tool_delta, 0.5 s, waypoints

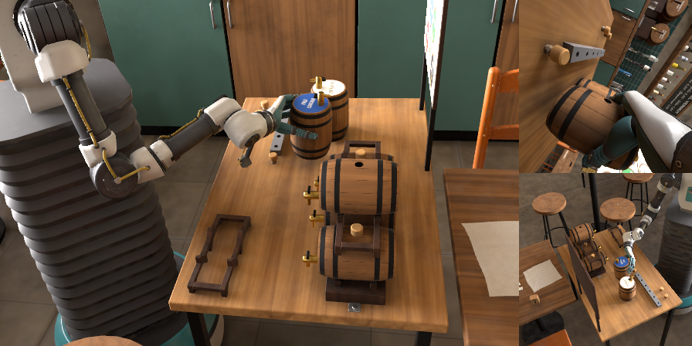R 53 792 1248, 94 31 16, -17 0 98, 96, tips 22 -14 122, 21 107 124, 4 104 126, -13 103 122, -28 102 103. Base. Camera 918, -6 60 79, 100 10 0

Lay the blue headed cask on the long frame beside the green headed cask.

R487500495500499500492t486559496i499461504m501478500r501489502l501500500 B500500500
